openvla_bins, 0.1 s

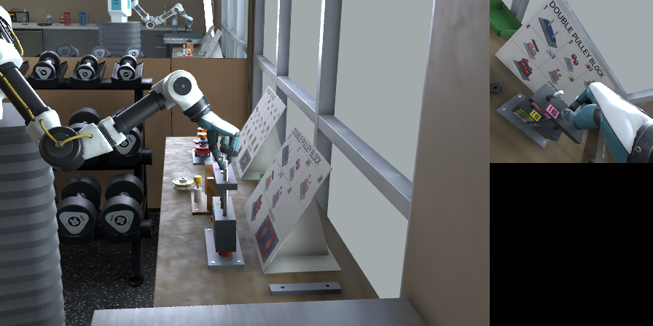R -52 5 1425, 2 99 13, 97 -5 24, 0, tips 17 45 123, 17 51 124, 6 45 63, -10 43 56, -22 42 51. Base. Camera 661, 2 -95 -30

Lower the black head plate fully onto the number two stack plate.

128 131 129 128 134 131 0 128 128 128 128 128 128 128 128 128 128 128 128 128 128 128 128 128 128
